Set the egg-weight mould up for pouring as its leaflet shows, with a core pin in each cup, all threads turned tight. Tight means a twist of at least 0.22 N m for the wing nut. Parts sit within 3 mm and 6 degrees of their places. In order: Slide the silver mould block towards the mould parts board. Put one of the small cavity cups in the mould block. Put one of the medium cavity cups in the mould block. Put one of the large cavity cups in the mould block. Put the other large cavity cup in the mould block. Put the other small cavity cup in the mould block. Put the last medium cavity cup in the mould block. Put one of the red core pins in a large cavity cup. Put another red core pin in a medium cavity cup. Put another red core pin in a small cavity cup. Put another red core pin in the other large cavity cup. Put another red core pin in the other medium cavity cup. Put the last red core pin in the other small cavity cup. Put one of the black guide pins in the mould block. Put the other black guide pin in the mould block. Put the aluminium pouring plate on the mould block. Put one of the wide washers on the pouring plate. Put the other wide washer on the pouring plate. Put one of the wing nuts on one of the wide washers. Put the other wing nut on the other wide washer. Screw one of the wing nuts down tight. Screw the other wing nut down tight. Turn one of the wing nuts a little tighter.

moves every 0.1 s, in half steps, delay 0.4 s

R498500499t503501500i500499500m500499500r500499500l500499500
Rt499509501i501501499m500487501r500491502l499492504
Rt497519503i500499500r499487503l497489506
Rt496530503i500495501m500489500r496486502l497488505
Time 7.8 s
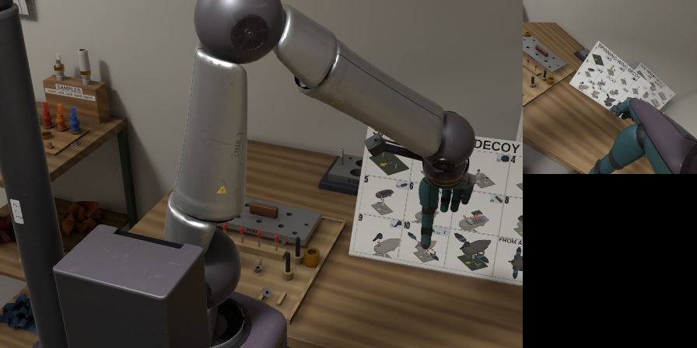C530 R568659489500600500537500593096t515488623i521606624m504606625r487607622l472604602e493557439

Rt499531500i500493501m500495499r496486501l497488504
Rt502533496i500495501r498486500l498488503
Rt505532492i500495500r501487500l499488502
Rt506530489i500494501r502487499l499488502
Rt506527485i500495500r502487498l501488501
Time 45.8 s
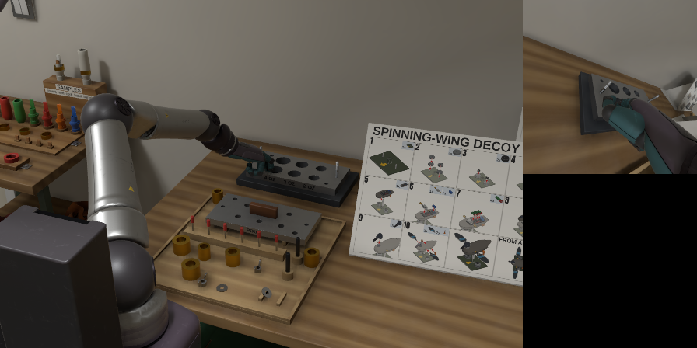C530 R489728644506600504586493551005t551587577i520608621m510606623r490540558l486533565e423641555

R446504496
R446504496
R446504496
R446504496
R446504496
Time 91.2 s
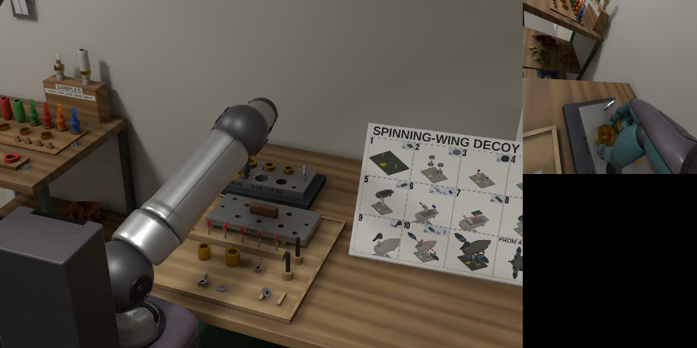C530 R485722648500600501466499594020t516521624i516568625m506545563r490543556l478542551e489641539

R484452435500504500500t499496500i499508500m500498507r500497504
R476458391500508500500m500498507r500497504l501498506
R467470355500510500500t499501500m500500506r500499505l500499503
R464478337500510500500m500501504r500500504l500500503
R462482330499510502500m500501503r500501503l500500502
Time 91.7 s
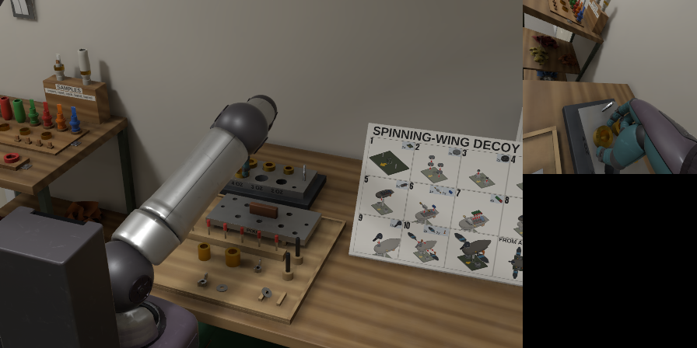C530 R485719647500600501466499594028t516516625i516574626m506544564r490542557l478542551e489639538

R459484328497510500500r500500502
R459486328497510500500r500500502l501500501
R459486328497510500500l501500501
R459486328497510500500
R459490328497510500500l500499501
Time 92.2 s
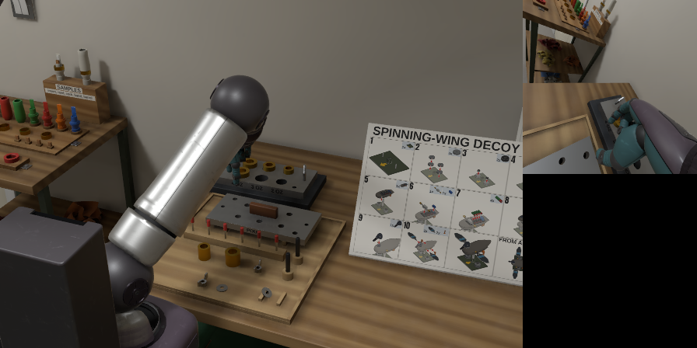C530 R479712622501600502472498596032t515515625i515579626m506544573r490540564l478540557e489618519

R459506333497510500500
R463528344497510500500
R472550380497510503500
R481560422499508502500
R491548461
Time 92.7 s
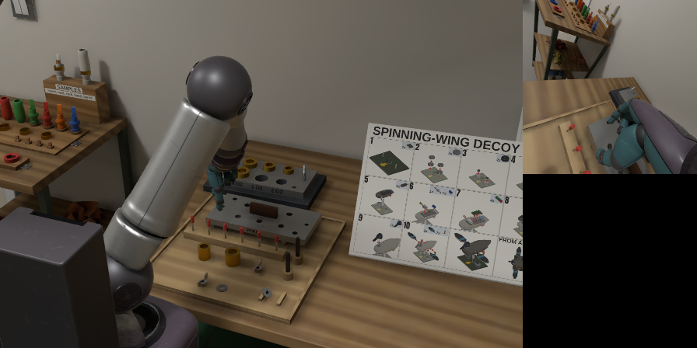C530 R471709589501600502479499598032t515515625i515579626m506544574r490540566l479540559e482601495

R496530483
hold
hold
hold
hold
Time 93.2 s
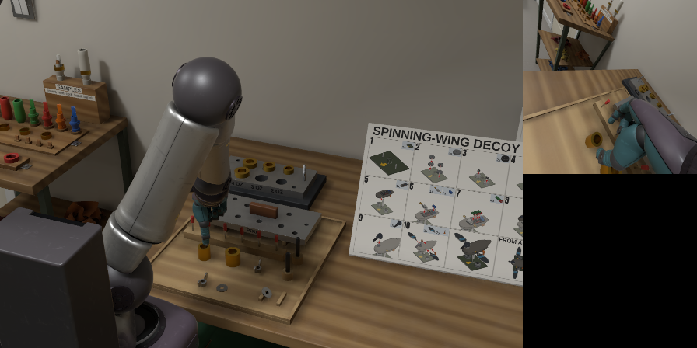C530 R466717568500600501485499599032t515515625i515579626m506544574r490540566l478539559e480598484

R498512499t500505500i500495500
R498524499
R497534497497500500500t500505500i500494500
R500534497t500505500i500493500
R500524497t500504500i500493500
Rt500505500i500493500
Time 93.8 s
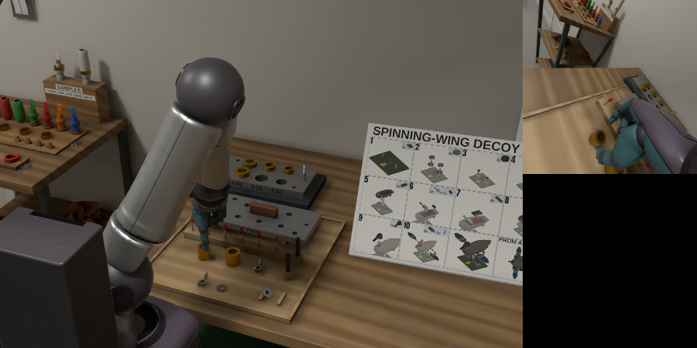C530 R466719567500600501485500599030t515516625i515578626m506544574r490540566l478539559e481599485

Rt500505500i500493500
Rt500505500i500493500
Rt500505500i500498499
Rt500505499i501493498
Rt501513496i502486495m500500498r500501498l501500498
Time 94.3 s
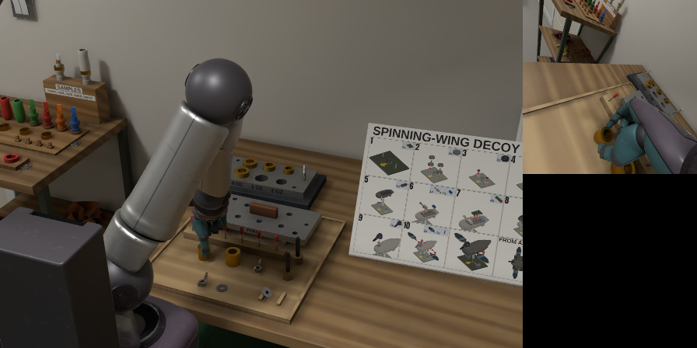C530 R466725567500600499485501599018t515523625i515568626m506544574r490540566l478539559e483601490

R498496499t502520493i504478492m500500497r500500497
R500476500t502522493i504477492m500500497r500500497l501501497
R502448504m500500497r500500497
R513414519m500500497r500500497l501500498
R525392536m500500497r500500497l500500498
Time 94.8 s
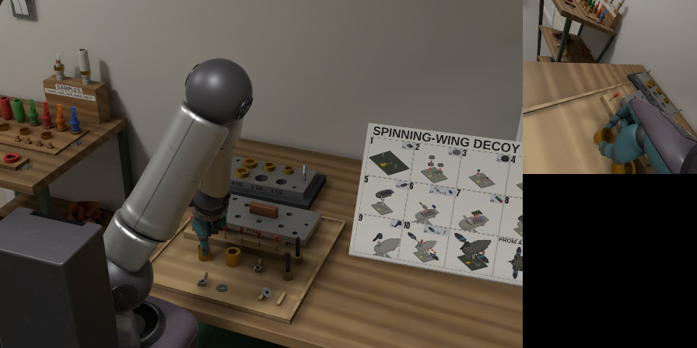C530 R466725567500600499485501599012t515527624i516563625m506544573r490540565l479539558e483601491

R543394567502502501500t503521493m500500497r500500497l500500498
R560410594502504501500
R575440617502506501500t504521493m500500497r500501497l500501498
R583466629500508500500
R586490634500508500500m500500497l500501498
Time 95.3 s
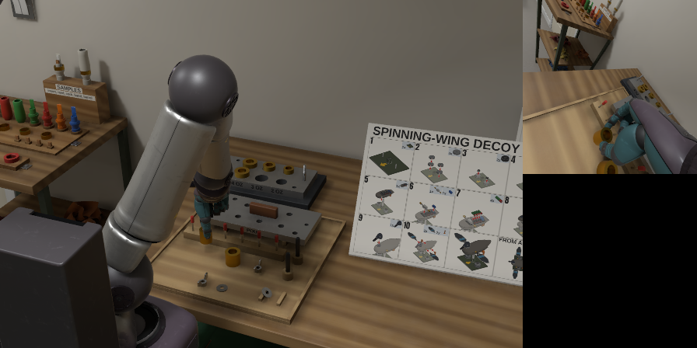C530 R468712570500600499485501599011t515527624i518563626m506544568r490540560l479540555e478597484

R586506634501508498500
R586518634501508498500i501478491m500501498r500501499l500501499
R586526634501508498500
R586528634
R585530633501506498500t503522494r499502499
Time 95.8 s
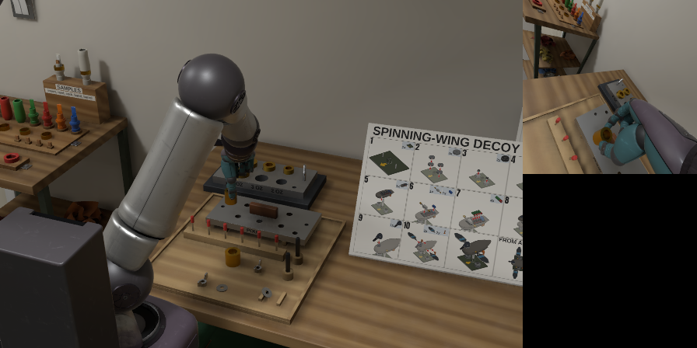C530 R483703594499600499489500599011t516527624i518563626m506544564r490541557l478541552e480600493

R583528629501506498500
R580528623501508498500
R566532602
R550534575
R530526543
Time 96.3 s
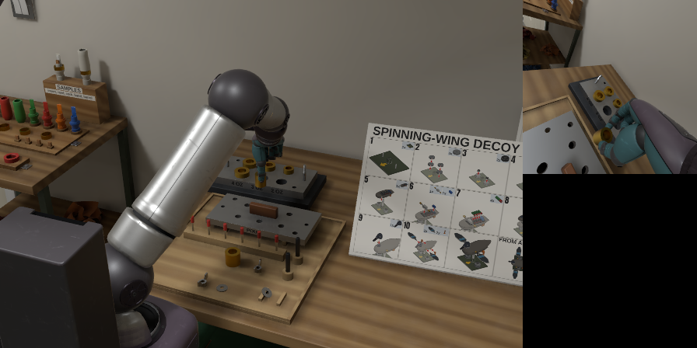C530 R499708620499600499494501600012t517527624i517562626m506545562r490543556l478542551e489614514

R515512520501502498500
hold
hold
R500498497
hold
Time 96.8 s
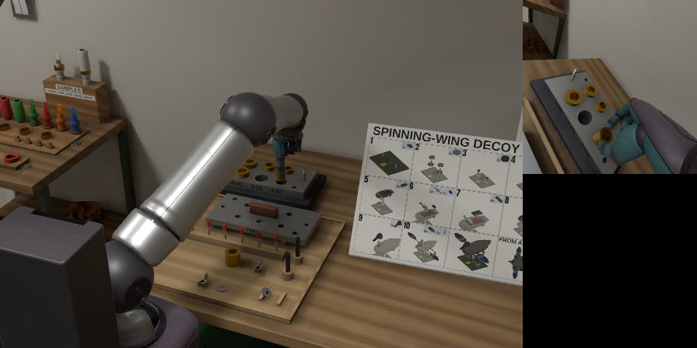C530 R510714637500600499497501600012t517527625i517562626m506545562r489543556l478542551e493631529

R500498497
R501500498503500500500
R503502500
R503504500
hold
R501506498
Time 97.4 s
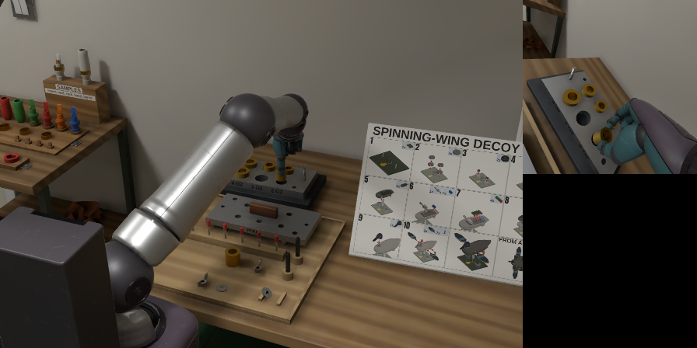C530 R511715638500600499497501600012t517527625i517562626m506545562r489543556l478542551e492632530

R500508497
R500512497
R500512497
R500514497
R498514499
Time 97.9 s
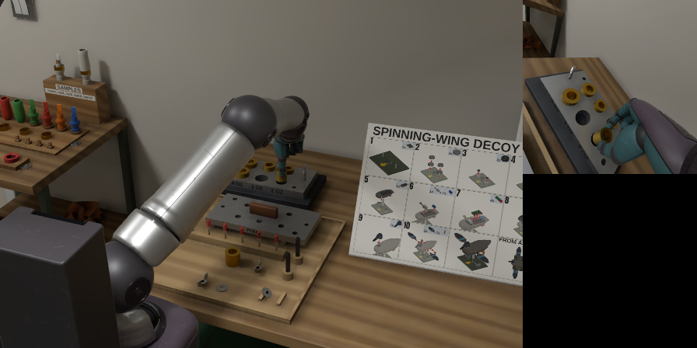C530 R511716638500600501497499600012t517527625i517562626m506545562r489543556l478542551e493633530

R498514499
R498514499
R500514497
R500512497
R500508497
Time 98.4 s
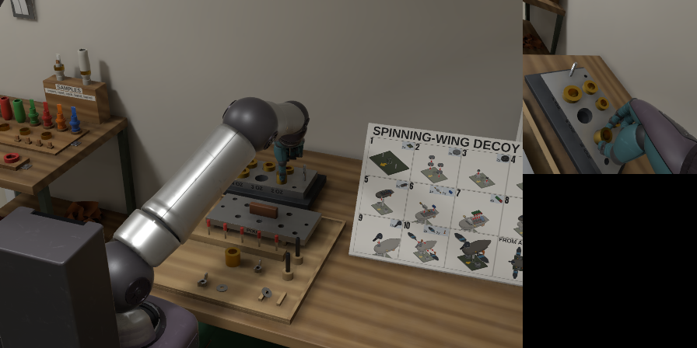C530 R511719638500600501497500600012t517527625i517562626m506545562r489543556l478542551e494634531

hold
hold
hold
Rt501518494i502483494
Rt500507498i500493498
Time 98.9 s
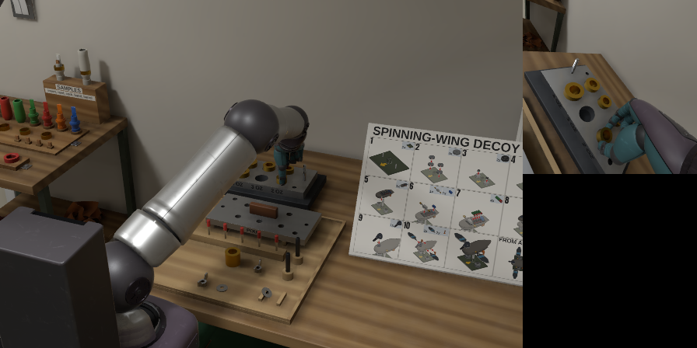C530 R511722638500600501497499600012t517527625i517562626m506545562r489543556l478542551e494635531

Rt500499500i500501500
R500492497t500497500i500503500
R496474492t500496500i500505500
R492454478t499486499i500516499m500499505r500499502l500500502
R477450440t499488500i500516500m500498507r500498506l501498505
R462458398500498500500t499492500i499511500m500498508r500499504l500499503
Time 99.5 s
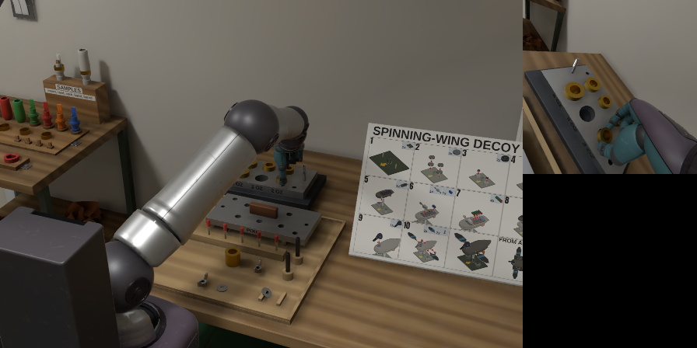C530 R511722638500600501497499600015t517525625i516564626m506545562r489543556l478542551e494635531

R449470364m500500506r500498506l501498505
R442478348m500501504r500499505
R437482341499496502500m500501503
R437484338l500500502
R437484338r500500501
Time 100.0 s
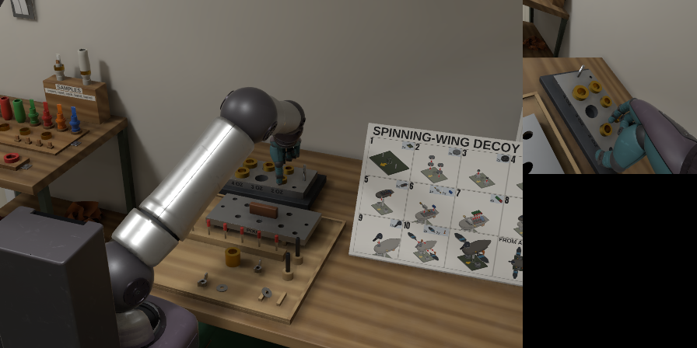C530 R508715629501600501497499600035t516512624i515581626m506543570r490542560l478540555e493627525

R438484337
R437484338499496502500
R438490340l501500500
R440506344
R444526355497496500500
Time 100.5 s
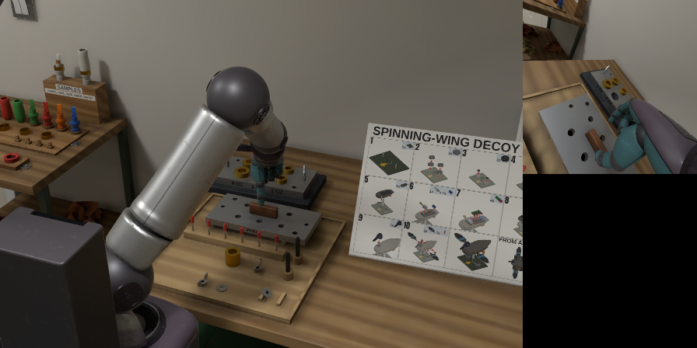C530 R496711598500600501495499600036t515512624i515581626m506544574r490540565l478539559e490609502

R457548389
R471558429
R485548464499498502500
hold
hold
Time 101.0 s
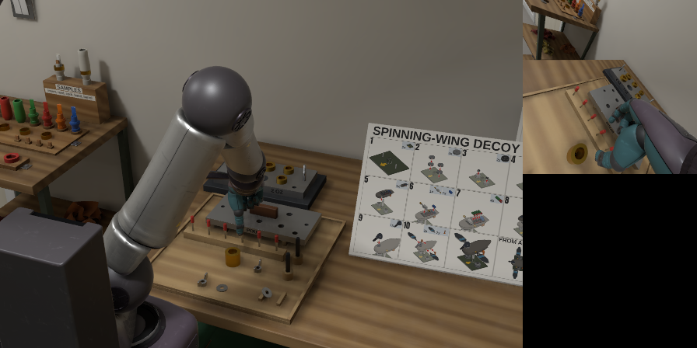C530 R485712568500600501493500600036t515512624i515581626m506544574r490540566l479539559e483599479

hold
hold
hold
hold
hold
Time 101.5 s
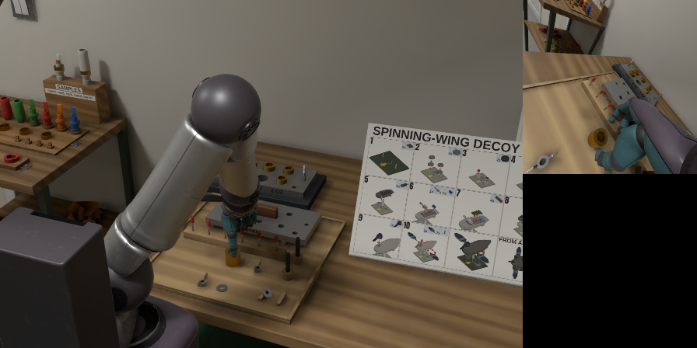C530 R482719562500600500492500600036t515512624i515581626m506544574r490540566l479539559e486601476

R500500500
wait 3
R500514497t500505500i500495500
R498526496
R498536496t500505500i500495500
R497534497t500504500i500494500
R498524499t500504500i500494500
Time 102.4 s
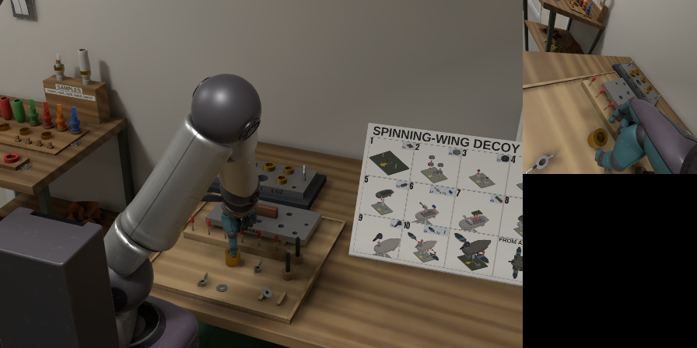C530 R482719562500600500492500600036t515512624i515581626m506544574r490540566l479539559e487601476

Rt499504500i500494500
R498504499501500498500t499504500i500494500
Rt500504500i500494500
Rt500505500
Rt500505500i500499500
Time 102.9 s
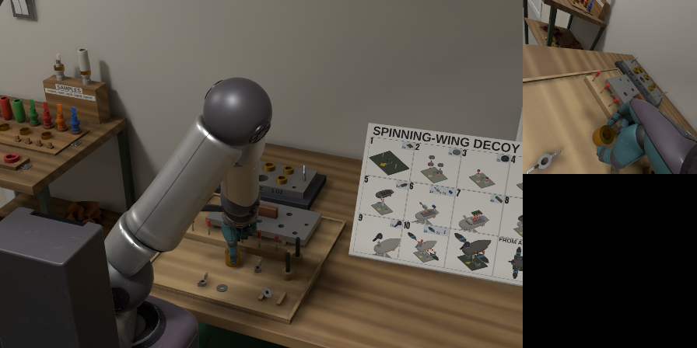C530 R482725562500600500492500600024t516519625i515572626m506544574r490540566l479539559e490604479

Rt501507498i501491497m500500499
R500494500t501515496i502482495m500500497r500500497l500500498
R502470501t502521494i504476492l501500497
R502440507i504478493m500500497r500500497
R507404529t501523494m500500497r500500497l501501497
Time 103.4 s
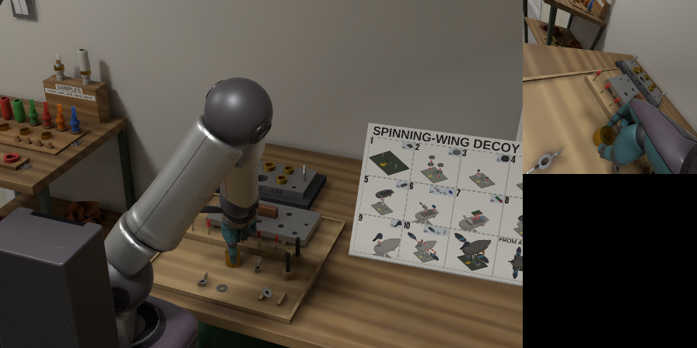C530 R482725562500600500492500600018t515523625i515568626m506544574r490540566l479539559e491604480

R511382559t502523494m500500497
R518390601500496500500m500500497r500500497l500500498
R525414635500494500500m500500497r500501497l500500498
R529450659500492500500
R531480672502492501500m500500497r500501497l500501498
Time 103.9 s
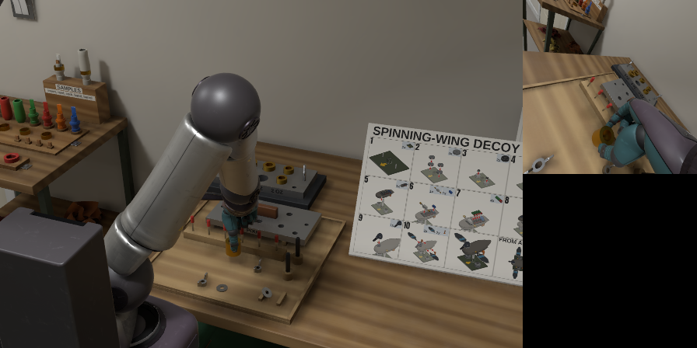C530 R483716564501600500492500600016t515523624i517565626m507544569r490540561l479540555e486601477

R532504675500492500500
R533520676500494500500
R535528674501494498500m500501498r500501499l500501499
R533532673501494498500
R534532672501494498500
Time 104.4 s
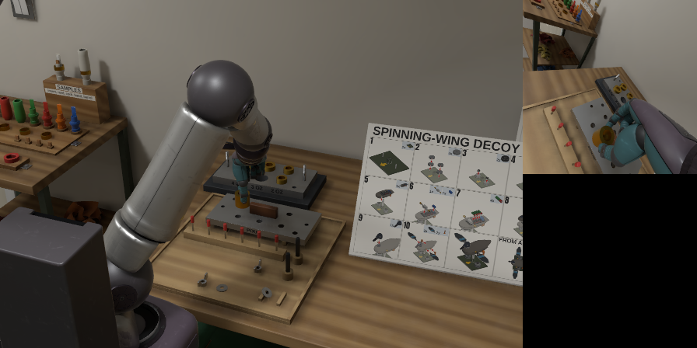C530 R488703591500600500488500599016t515524624i517565626m507544565r490541557l478541552e484601489

R532534665501494498500
R528538638t504522493r500501499
R521538603503496500500
R513530560
hold
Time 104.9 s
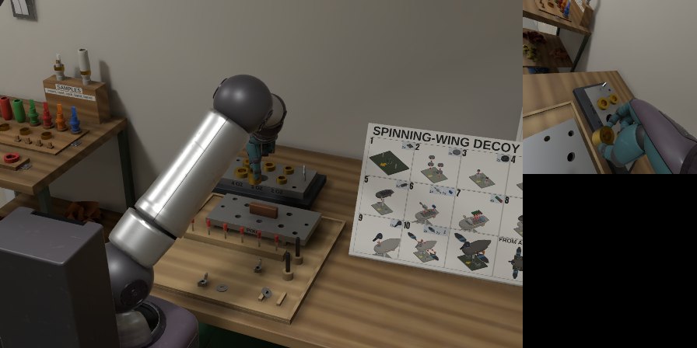C530 R494709626500600499483501599016t515524624i517565626m507545563r490542556l478542551e491618517

R504504508
hold
hold
hold
hold
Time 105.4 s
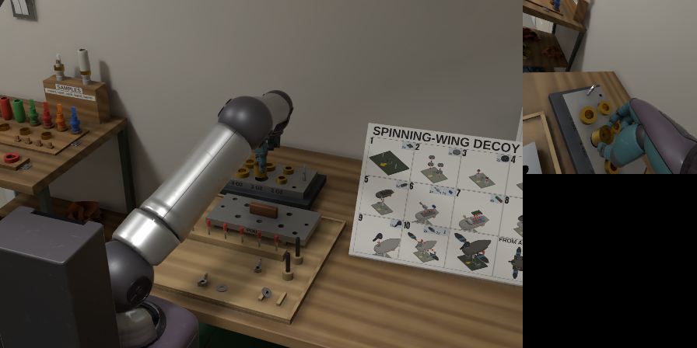C530 R498715643500600500481500598016t517524624i517566626m507545563r490543556l478542551e491634533

R500498497503500497500
R501500498
R501504498503500497500
R501508498
R500512497501500498500
R500514497t501521494i502478492
R500514497
